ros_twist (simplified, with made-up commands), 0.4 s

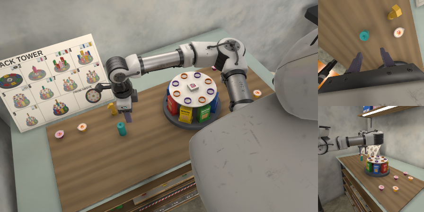R 651 206 122, 0 0 -100, 94 -34 0, 52. Base. Camera 82 297 862, 58 -22 -78, -42 -91 -6

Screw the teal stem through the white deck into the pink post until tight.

twist: {linear: {x: 0.003, y: 0.096, z: -0.037}, angular: {x: -0.01, y: 0.01, z: 0.37}}
gripper: {position: 0.052}
cmd_vel: {linear: {x: 0.000, y: 0.000}, angular: {z: 0.000}}
